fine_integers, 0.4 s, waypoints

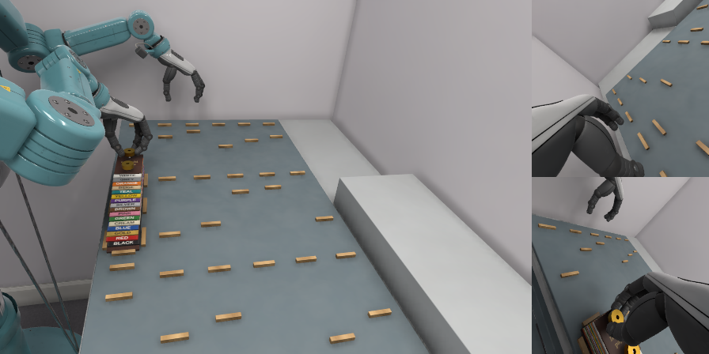R 334 170 87, 0 0 -100, 92 39 0, 17, tips 14 32 124, 24 63 125, 6 64 125. L 472 459 104, 0 0 -100, -100 0 0, 66, tips 15 -7 124, 21 -87 126, 4 -87 125. Base. Camera 413 -629 512, 26 81 -52, 97 -24 10
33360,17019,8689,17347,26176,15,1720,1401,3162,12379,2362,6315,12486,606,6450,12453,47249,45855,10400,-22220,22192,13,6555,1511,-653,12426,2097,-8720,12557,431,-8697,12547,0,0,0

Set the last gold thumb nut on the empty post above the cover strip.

33315,17124,8666,23188,21110,-81,205,1693,4063,12178,2339,6113,12383,593,6004,12308,47257,45887,10391,-22220,22192,5,6540,1493,-654,12421,2094,-8737,12557,435,-8680,12546,13,-7,-2
